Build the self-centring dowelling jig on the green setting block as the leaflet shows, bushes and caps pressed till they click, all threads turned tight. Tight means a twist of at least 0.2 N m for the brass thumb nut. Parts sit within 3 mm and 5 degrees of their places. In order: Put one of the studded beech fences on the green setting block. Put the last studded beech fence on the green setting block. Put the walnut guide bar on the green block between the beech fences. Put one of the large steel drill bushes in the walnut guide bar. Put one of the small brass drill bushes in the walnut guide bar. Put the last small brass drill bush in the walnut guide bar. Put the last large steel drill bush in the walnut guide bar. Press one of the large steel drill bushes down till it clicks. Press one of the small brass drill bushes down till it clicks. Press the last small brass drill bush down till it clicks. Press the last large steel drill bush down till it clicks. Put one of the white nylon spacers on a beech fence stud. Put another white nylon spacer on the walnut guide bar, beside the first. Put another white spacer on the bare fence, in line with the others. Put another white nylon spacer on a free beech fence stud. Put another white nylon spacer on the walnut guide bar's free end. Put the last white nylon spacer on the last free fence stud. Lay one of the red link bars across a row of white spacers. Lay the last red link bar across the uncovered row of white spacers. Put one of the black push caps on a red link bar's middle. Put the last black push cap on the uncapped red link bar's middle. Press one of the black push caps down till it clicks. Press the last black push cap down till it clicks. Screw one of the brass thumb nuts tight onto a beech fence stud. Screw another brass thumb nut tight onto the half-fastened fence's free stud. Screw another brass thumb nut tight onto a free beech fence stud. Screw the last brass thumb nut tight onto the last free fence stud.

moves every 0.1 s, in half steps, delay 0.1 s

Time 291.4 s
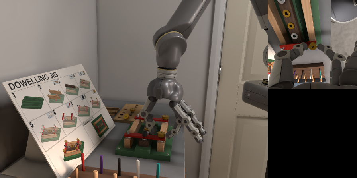C513 R521577425496600501595504469031t500472676i530625657m500526678r470624657e583433451

R500500500500480500500
hold
hold
R499500502500504500500t500505500m500495500
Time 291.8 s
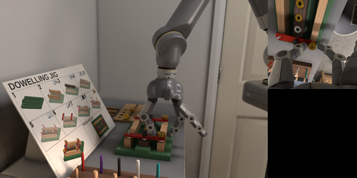C513 R521577425497600501600503497031t500472676i530625657m500526678r470624657e582434454

R499500502500504500500
R500500500500506500500t500505500m500495500
R500500500500516500500t500503499i500498502m500496498r500498502
R500500500497554501500i500494505m500496498r500493506
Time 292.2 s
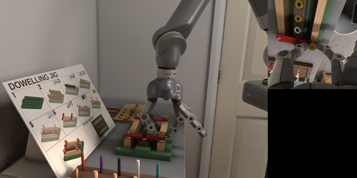C513 R521577425497600501600503494025t500475676i530625657m500523679r470624657e582434454

R501500498497592501500t500504499i500493506m500494498r500493506
R500500500497608501500i500492506r500493505
R500500500496610501500i500492506r500494504
R500500500496612501500i500493505r500495504
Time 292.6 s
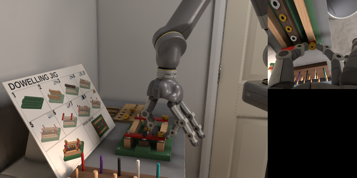C513 R521577425496600501579503439022t500476676i530618662m500521678r470618663e583433449

R500500500497612501500r500496503
R500500500497610501500i500497502
R500500500496610501500
R499500502496610501500e509500467
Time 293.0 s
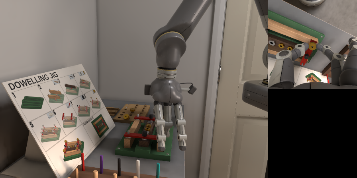C513 R521577425497600501494501400022t500477676i530611667m500521678r470612667e585433442

R499500502497610501500
R500500500497610501500
R500500500496610501500
R500500500496610501500
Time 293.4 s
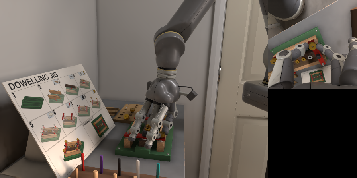C513 R521577425497600501420498439022t500477676i530611667m500522678r470611667e587433435

R502500501497610501500
R502500501497610501500
R502500501496610501500
R500500500496610501500
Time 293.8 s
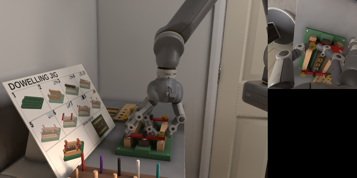C513 R521577425497600501401497510022t500477676i530611667m500522678r470611667e588433430

R500500500497612501500
R500500500497610501500
R500500500497610501500
R500500500497610501500e512514453
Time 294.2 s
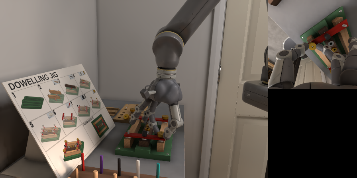C513 R521577425497600501452498588022t500477676i530611667m500522678r470611667e590436420

R500500500497610501500
R502500501497610501500
R500500500497610501500
R500500500497610501500
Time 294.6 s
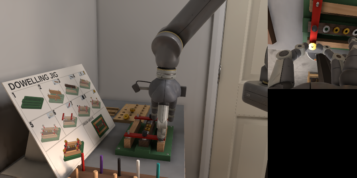C513 R521577425497600501525500597022t500477676i530611667m500521678r470611667e592438412

R500500500497610503500
R500500500495610502500
R500500500496602501500
R500500500498564499500
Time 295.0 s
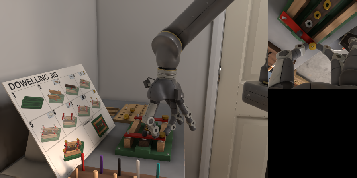C513 R521577425496600500590503544022t500476676i530611667m500521678r470611667e595444401

hold
hold
hold
R500500500502494501500t500501499m500498499
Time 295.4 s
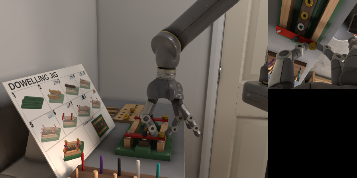C513 R521577425497600500598503517022t500476676i530611667m500521678r470611667e596447396

R500500500502482501500t500499500m500499500
R500500500502444501500t500498500m500502500
R499500502503406499500t500497500m500503500
R501500503503392499500t500496500m500504500
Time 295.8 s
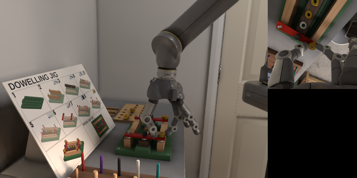C513 R521577425496600501593503538024t500475676i530611667m500522678r470611667e595445399

R500498500503390499500
R500498500504390499500i500502499r500502499
R500500500504390499500i500507495r500507495
R500500500503388499500i500510493r500510493
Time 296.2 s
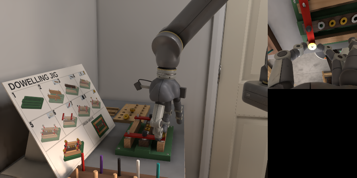C513 R521577425496600501522500597031t500472676i530612667m500526678r470613667e592438414

R500498500503390499500i500510492r500509493
R502498501504390499500i500507494r500507494
R502500501504390499500
R500500500503390497500i500505496
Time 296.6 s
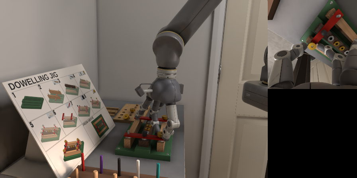C513 R521577425496600501449497586032t500471676i530621661m500526678r470622659e591435421

R499500502503390497500
R500500500504390499500r500501499
R500500500504390499500i500501499
R500500500503390499500
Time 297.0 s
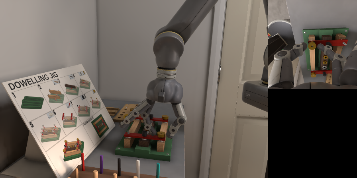C513 R521577425496600501402496518032t500471676i530625657m500526678r470624657e588433429

R499500502503390499500
R499500502503390499500
R500500500503390499500
R500500500504392499500
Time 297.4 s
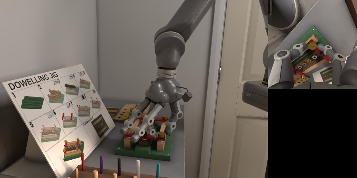C513 R521577425496600501422498437032t500471676i530625657m500526678r470625657e586433437

R500500500504390499500e495500520
R500498500504390499500
R500500500504390499500
R500500500503390497500
